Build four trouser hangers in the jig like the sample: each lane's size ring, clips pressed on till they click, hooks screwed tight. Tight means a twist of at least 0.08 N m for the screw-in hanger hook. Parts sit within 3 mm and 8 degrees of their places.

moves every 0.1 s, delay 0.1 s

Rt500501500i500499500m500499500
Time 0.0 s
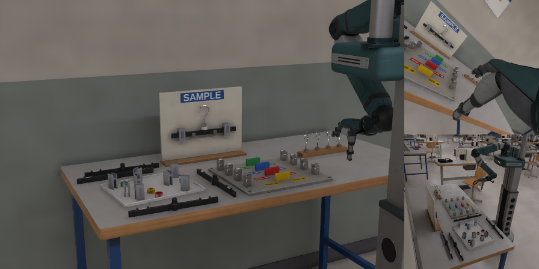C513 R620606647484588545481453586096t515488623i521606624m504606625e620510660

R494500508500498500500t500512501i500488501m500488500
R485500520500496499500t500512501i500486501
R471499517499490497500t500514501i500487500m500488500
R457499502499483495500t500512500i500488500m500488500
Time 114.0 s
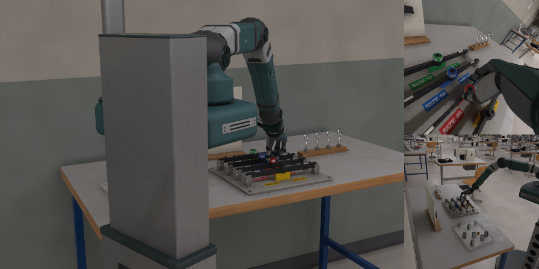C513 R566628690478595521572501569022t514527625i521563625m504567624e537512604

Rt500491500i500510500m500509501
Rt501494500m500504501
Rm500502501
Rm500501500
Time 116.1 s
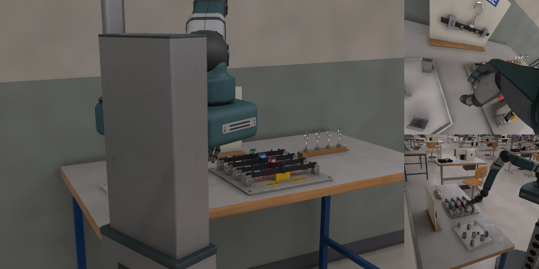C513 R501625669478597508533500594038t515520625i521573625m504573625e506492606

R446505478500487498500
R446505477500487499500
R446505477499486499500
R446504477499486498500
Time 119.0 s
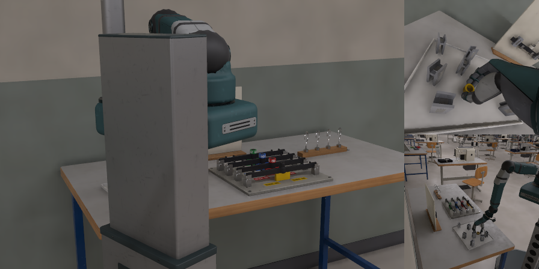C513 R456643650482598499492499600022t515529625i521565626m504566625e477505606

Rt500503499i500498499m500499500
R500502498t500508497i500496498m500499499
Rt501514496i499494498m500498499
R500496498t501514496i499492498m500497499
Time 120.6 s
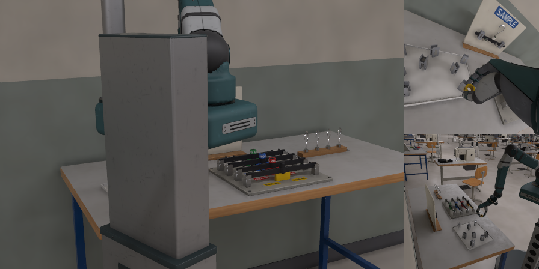C513 R486618643482598503514500599019t515531624i521563625m504566625e496480600

R501500500500500500500
hold
R501500500 B503500497
B512500490
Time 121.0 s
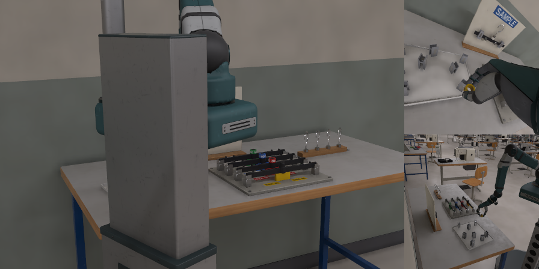C513 R486618643482598503514499599019t515531624i521563625m504566625e497480601

B525500480
R503501502 B538499469
B549498460
B556498455
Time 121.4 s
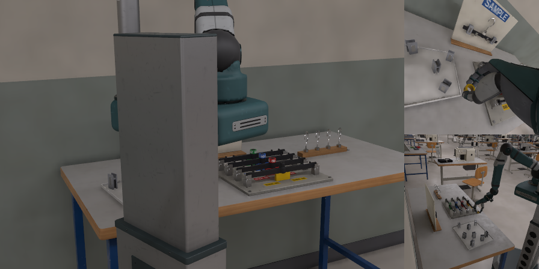C513 R508618654482598505523499597019t515531624i521563625m504566625e515480610

B561497453
B562497451
B561497454
B555497458
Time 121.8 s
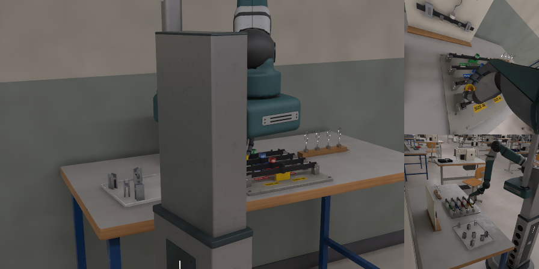C513 R548618668483598507536500593019t515531624i521563625m504566625e548480624

R500499499500500500500 B547498464
R499499499 B538499473
B525499482
R498500499 B512499491
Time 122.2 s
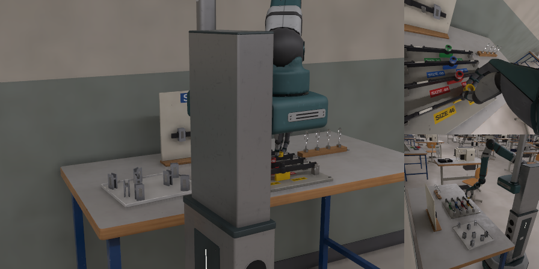C513 R574618674483598508544500590019t515531624i521563625m504566625e570480630

hold
hold
hold
hold
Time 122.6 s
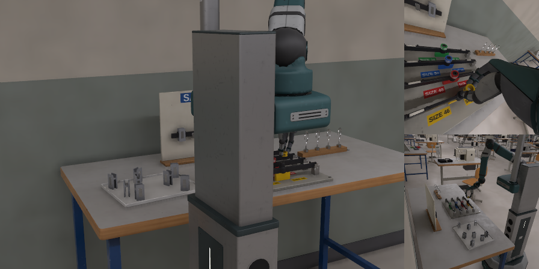C513 R574618673484598509544500590019t515531624i521563625m504566625e571480630

hold
hold
hold
hold
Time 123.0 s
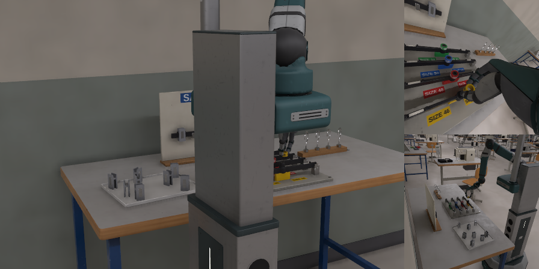C513 R574618673484598509544500590019t515531624i521563625m504566625e571480630

B500500500
hold
hold
R498502501503500500500
R497505501505500500500
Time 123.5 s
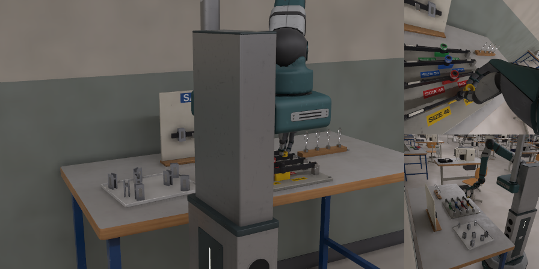C513 R574618674484598510544498590019t515531624i521563625m504566625e571480630

R498509501
R499512500501500500500
R500514500
R500515500
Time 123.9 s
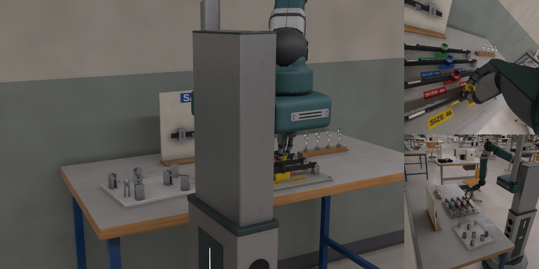C513 R573623674484598513544496589019t515531624i521563625m504566625e571486633

R500514500
R500513499
R500508500
R500503500
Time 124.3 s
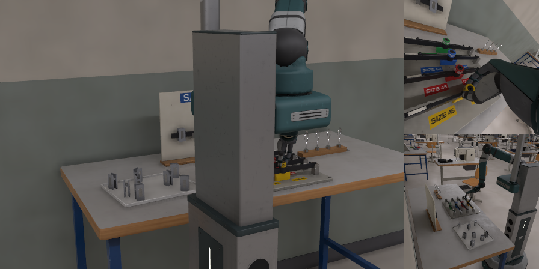C513 R573628674484598513544495589019t515531624i521563625m504566625e571491635

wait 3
Rt500506499i500496499m500498500
Rt499500500i500499500m500499500
Rt500498500i500502500m500502500
Rt500496500i500504500m500504500
Rt500489500i500512500m500511500
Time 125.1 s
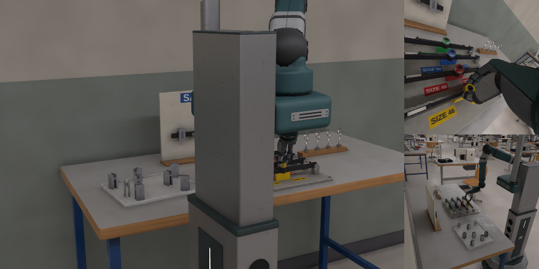C513 R573629674484598513544495589022t515529624i521565626m504567625e571491635

Rt500489500i500511500
Rm500505500
hold
hold
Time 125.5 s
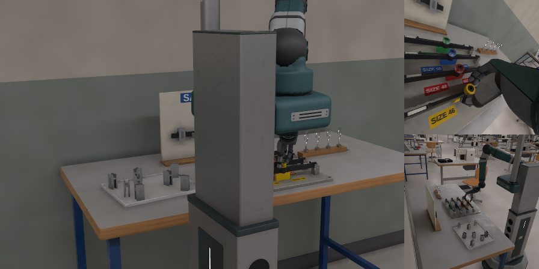C513 R573629674484598513544495589043t515518624i521576626m504576625e571491635

hold
R500494500
R500485500
R491481498498499501500
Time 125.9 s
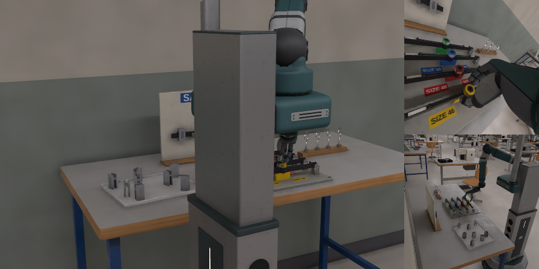C513 R573626674484598513544495589044t515518624i521577626m504576625e571488634

R474484495494496503500
R458490492491494504500
R450496491489494505500
R446499491487493505500
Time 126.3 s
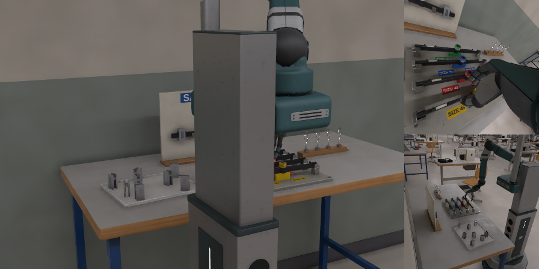C513 R558621671478597500538509592044t515517624i521577626m504576625e561481632

R444500491487493504500
R443501490487493503500
R443501490486493502500
R442501490486493501500
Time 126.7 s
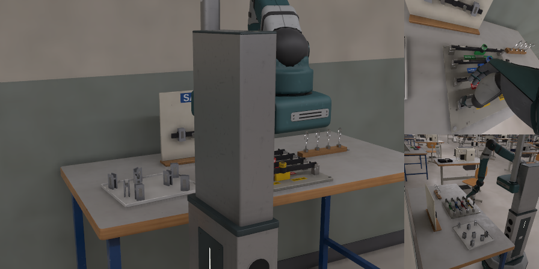C513 R534621666474594478527529592044t515517624i521577626m504576625e546478631

R442501490487493500500
R442501490487493499500
R442501490487493498500
R442502489488493497500
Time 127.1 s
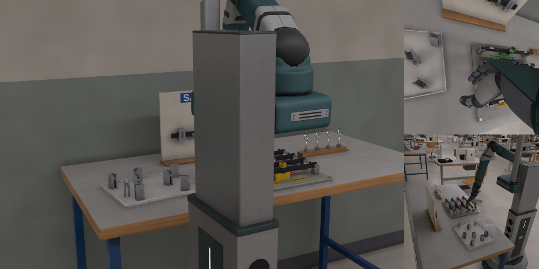C513 R510622661479588457518546587044t515517624i521577626m504576625e530480628

R443502489488494496500
R449501491489495496500
R459500493492496496500
R473500495495498497500
